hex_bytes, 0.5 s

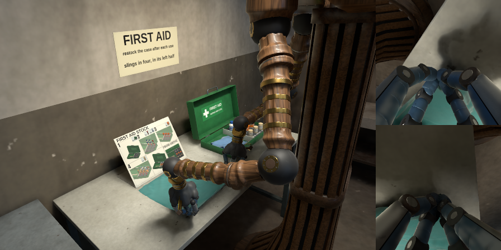R 197 813 1189, -20 96 -21, -25 -25 -94, 2, tips 0 -9 180, 7 3 182, -3 12 184, -11 -3 184. L -30 811 905, 20 96 21, -74 28 -60, 0, tips 0 9 179, 13 -2 179, 2 -10 178, -12 3 177. Base. Camera 1678, -2 40 92, 100 5 0

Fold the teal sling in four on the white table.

88281C85380081A823FFF80080080080080080080080080080080080088F7FF86A7E57F27EAFFF800800800800800800800800800800800800800800800
